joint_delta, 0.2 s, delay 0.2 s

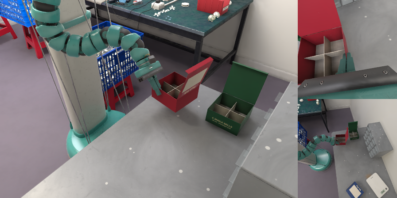R joints -33 -4 4 32 -22 -28 -135, 534 -80 117, 66 -14 -74, -19 -98 1, 1. Torso joints 837. Camera 951 -723 728, -45 62 -65, 81 59 0

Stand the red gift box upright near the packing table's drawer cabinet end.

R428514497471519532483499
